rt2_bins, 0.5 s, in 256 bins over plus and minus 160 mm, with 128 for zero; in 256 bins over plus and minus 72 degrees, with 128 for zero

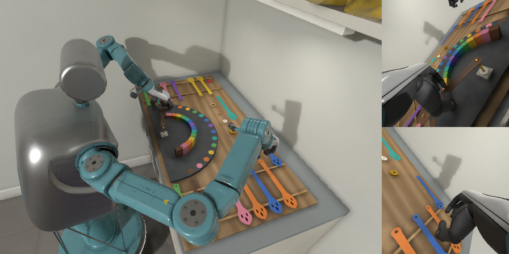R 629 -403 125, 0 1 -100, 100 0 0, 13, tips 17 27 107, 17 67 108, 6 43 74. L 476 69 88, 2 3 -100, -86 50 0, 6, tips 18 -31 106, 18 -61 108, 6 -43 70. Base. Camera 136 -681 719, 41 62 -67, 84 -55 1

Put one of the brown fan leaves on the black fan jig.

0 128 128 128 128 128 128 221 128 128 128 128 128 128 128 128 128 128 128 105 128 128 128 245 128 128 128 128 128 128 128 128 128 128 128 128
